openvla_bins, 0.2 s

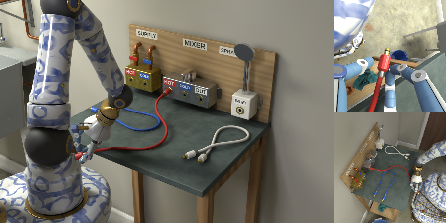R -267 122 1425, -53 66 52, -11 -67 74, 23, tips 0 -41 146, 7 4 147, -7 4 147. Base. Camera 763, -1 -89 -46

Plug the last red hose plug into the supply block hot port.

128 128 128 128 128 128 8 128 131 129 126 127 128 131 126 128 128 128 128
